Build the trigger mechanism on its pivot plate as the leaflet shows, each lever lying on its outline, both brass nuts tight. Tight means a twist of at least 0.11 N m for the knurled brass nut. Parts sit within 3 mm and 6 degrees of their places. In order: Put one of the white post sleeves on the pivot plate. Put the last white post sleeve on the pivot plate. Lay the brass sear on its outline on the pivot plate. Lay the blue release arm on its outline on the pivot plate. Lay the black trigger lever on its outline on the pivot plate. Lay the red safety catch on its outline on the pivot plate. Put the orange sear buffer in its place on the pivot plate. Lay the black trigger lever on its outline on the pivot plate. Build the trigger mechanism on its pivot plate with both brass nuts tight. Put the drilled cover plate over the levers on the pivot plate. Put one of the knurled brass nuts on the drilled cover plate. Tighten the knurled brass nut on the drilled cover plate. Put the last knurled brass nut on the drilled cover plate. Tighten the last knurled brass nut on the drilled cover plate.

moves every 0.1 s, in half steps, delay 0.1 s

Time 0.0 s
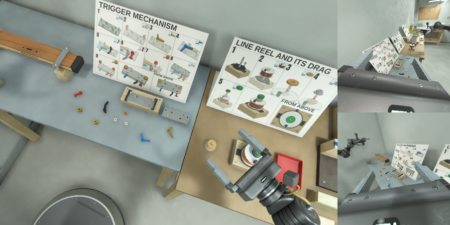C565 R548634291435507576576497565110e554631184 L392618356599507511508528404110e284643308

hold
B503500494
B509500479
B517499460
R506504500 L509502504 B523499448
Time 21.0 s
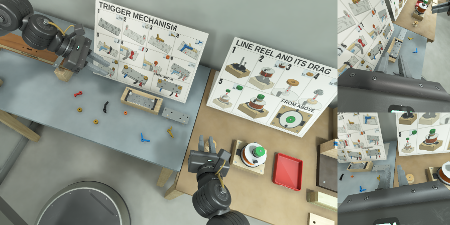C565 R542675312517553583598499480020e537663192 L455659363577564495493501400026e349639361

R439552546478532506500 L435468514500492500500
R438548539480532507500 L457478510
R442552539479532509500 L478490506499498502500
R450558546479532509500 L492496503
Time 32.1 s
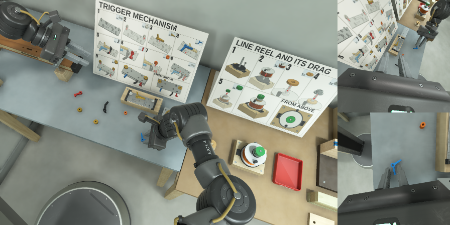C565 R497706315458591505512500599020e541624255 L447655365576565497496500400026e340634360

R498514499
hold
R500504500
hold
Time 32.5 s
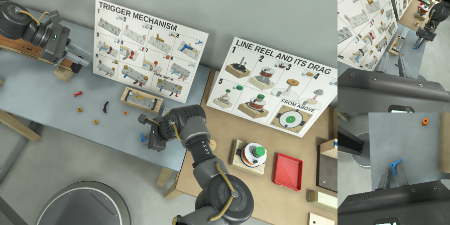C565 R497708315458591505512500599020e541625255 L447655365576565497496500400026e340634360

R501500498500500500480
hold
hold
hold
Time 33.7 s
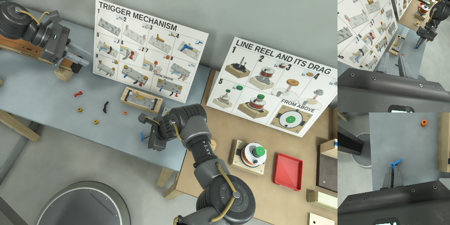C565 R496704315458591507517500599004e542623255 L447655365576565497496500400026e340634360

R481456540500556500500
R476466546500566500500
R475476548500570500500
R477480549500572500500
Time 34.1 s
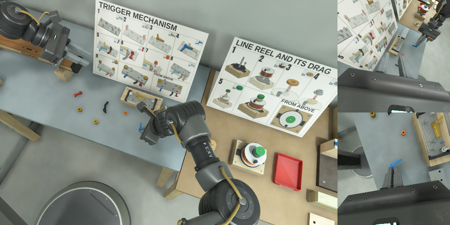C565 R492697324465591523557500582004e542625254 L447655365576565497496500400026e340634360

R479482550502572501500
R477484549502572501500
R478486547500574500500
R479486545500574500500
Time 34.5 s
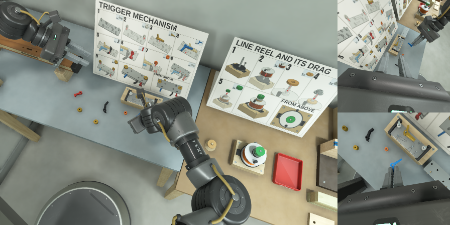C565 R488694333478591536586501551004e537627259 L447655365576565497496500400026e340634360

R481486546501574498500
R481488546501572498500
R479490545500572500500e431468571
R480492542500572500500e424446577
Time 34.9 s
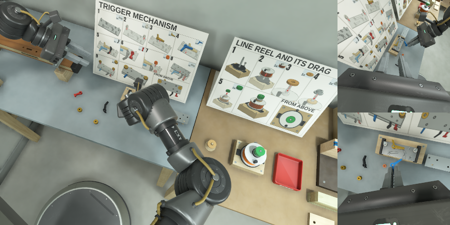C565 R484692342499591542600501502004e526625271 L447655365576565497496500400026e340634360

R482494538498568499500e421438573
R484500532498558499500e423454559
R489506521501540498500e440470540
R495512513501524498500e463486521
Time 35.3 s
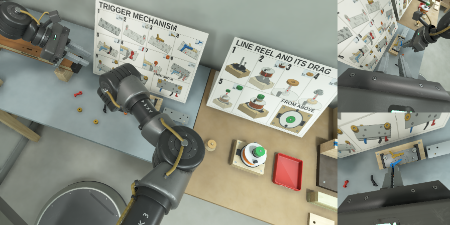C565 R481691350517591538591500459004e511616283 L447655366576565497496500400026e340634360

R498514504
R500512500
R501510498
R500508500
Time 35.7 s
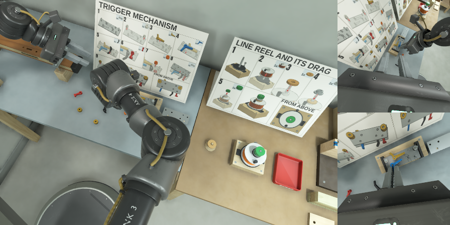C565 R480694350520591537588500453004e508616284 L447655365576565497496500400026e340634360

R500504500
hold
hold
hold
hold
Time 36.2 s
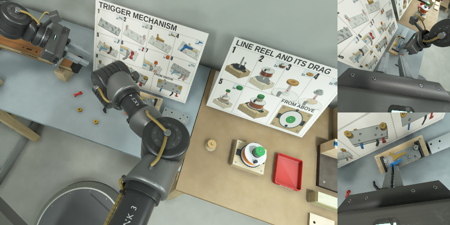C565 R480695351520591537588500453004e508616284 L447655365576565497496500400026e340634360

hold
R500502500500502500500
R501504498
R501506498
hold
R500504500
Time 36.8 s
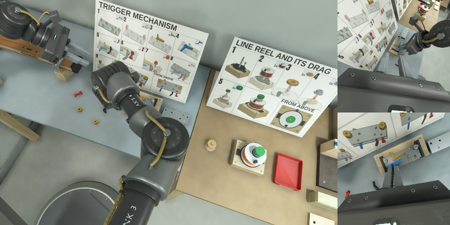C565 R480695350520591537588500452004e508617284 L447655365576565497496500400026e340634360

hold
R500502500
R500502500
R500504500
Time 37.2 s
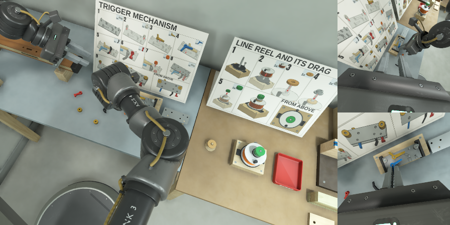C565 R480696350520591537588500452004e508617284 L447655365576565497496500400026e340634360

R500506500
R500508500
R500510500
R501510498
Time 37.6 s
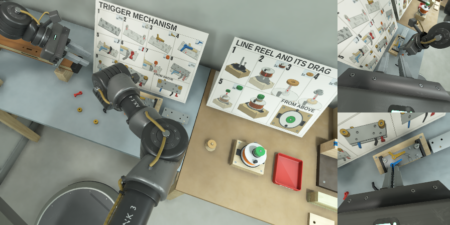C565 R480698351520591537588500452004e508618284 L447655365576565497496500400026e340634360

R501508498
hold
hold
hold
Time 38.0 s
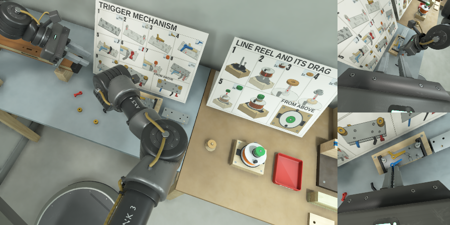C565 R480699350520591537588500452004e508619283 L447655365576565497496500400026e340634360

R500500500500500500514
R500500500500500500505
R500492500
R500480500
R508460492503498499500
R521438481505492498500e545444491
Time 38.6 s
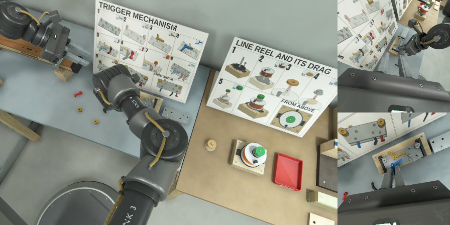C565 R480696350520591537588500452008e509617283 L447655365576565497496500400026e340634360

R540434462508482497517e575424475 L502504496499502502500
R561442443511474494500 L504510495501508507500
R575460430515468495500 L509524489503518519496e529468523
R581472426517466496500 L514538482504530532500e554444538
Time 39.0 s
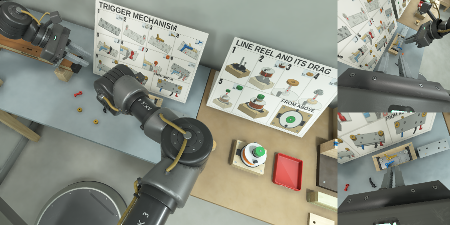C565 R489684342518587546594500465018e528606274 L447657365574567495492500400026e342632362

R584482420519464497500 L516554478507540540500e577428543
R581486421519464497500 L515562476512550544500e600426540
R582490424519464497500 L511564474518554545500e612428532
R585492432518464499500 L509564473522558542500e614428522
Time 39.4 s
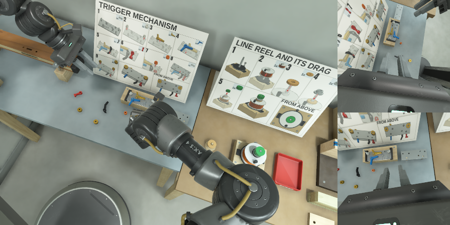C565 R506680327507580560599500489025e553607245 L451668361549585481463500407022e361618370

R587490433520464500500 L509566473523560538500e615432511
R585486427521464502500 L508564475525562532500e612436502
R578486424520466504500 L506562474526564526500e609440494
R567482424518468503500 L504558476525568519500e594446488
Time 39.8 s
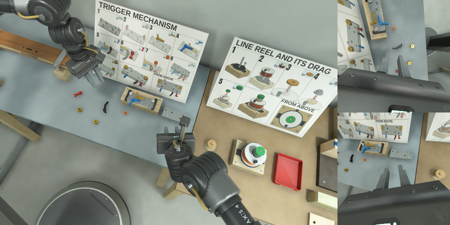C565 R524678311489571570599500516025e563610210 L453683355515597483424501435022e383605371

R551484435516474503500 L503558477522570514500e586454482
R535488458512480503500 L501556481519572510500e577470478
R520496478 L501554483517568507500e565490480
L502552486514562502500
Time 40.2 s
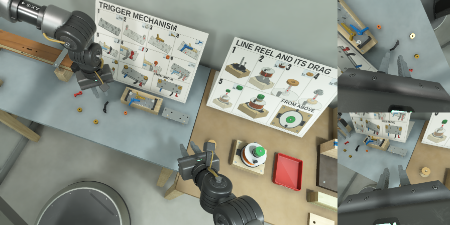C565 R532675301478564573596500529025e564609193 L453693351502600493403500474022e399599367

R503502499 L500548489513550501500
L499538493509532499500
L500526496504516500500
L501518498
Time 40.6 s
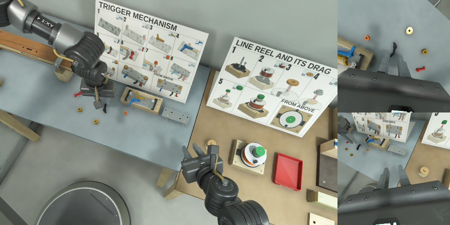C565 R533675300477564573595500530025e564609193 L454701349500600500400500504022e403602365

R499500502500498500500 L501512498
R499500502 L500508500
R500500500500500500500
L500502500
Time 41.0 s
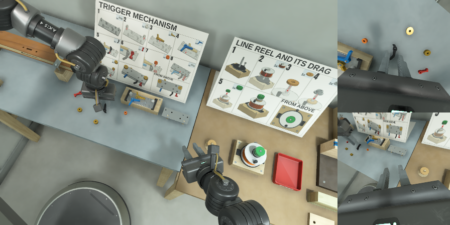C565 R533675301477564573595500530025e564609193 L454704349500600500400500506022e404604365

R498498499
hold
hold
R500500500
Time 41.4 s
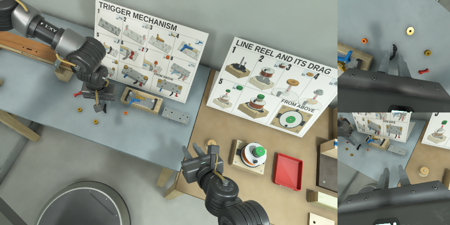C565 R533675301477564573595500530025e564609193 L454704349500600500400500506022e404604365

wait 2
L498504499
L497510501500502500500
L499520502
L499524502
L500522500
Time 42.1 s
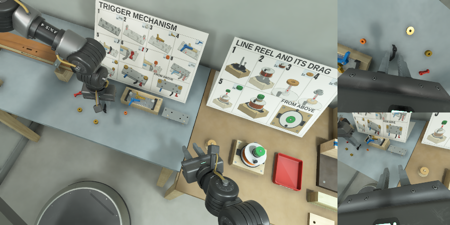C565 R533675300477564573595500530025e564609193 L454707349500600500400500507022e404606364

L500514500
L500508500
hold
hold
